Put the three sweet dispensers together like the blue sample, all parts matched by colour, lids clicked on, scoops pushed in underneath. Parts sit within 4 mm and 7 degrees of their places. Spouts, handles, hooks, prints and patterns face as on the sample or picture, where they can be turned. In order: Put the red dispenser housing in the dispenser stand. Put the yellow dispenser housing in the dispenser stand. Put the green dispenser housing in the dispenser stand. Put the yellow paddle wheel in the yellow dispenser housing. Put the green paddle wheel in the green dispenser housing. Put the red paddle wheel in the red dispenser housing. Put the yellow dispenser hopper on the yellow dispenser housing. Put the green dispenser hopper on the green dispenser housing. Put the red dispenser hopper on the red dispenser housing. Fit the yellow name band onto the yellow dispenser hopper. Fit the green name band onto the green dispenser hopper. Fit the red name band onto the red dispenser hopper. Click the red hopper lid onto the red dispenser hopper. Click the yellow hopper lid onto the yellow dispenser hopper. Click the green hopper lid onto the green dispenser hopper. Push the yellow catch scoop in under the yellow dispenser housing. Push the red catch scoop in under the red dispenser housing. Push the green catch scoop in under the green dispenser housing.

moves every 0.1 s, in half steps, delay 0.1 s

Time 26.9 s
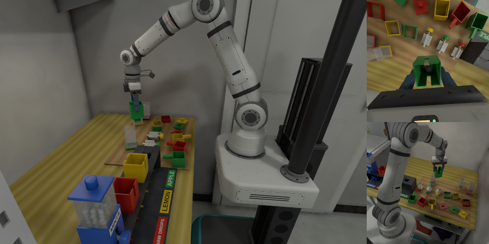C526 R446587460499600500537500407059e521483434

R537502396500522500500
R537502396498522499500
R536504398498522499500
R534504399498522499500
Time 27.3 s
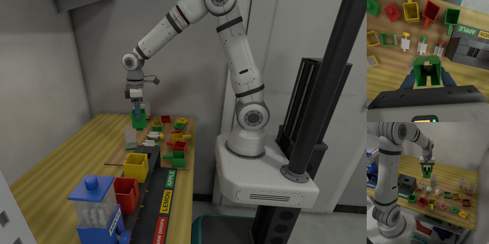C526 R454587438499600500521500402059e529478425

R534502398500522500500
R534502398500522500500
R536502398498522499500
R535504402498520499500
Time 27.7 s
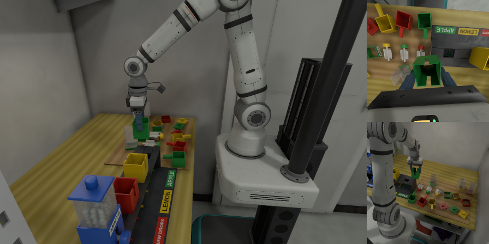C526 R462588414499600500503500400059e537475416

R529502415498518499500
R522502436498514499500
R512500462498508499500
R505500485500504500500
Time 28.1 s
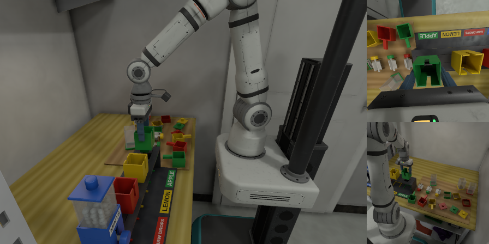C526 R467589400499600500493500400059e540474413

hold
hold
hold
R499514502
R499528502500498500500
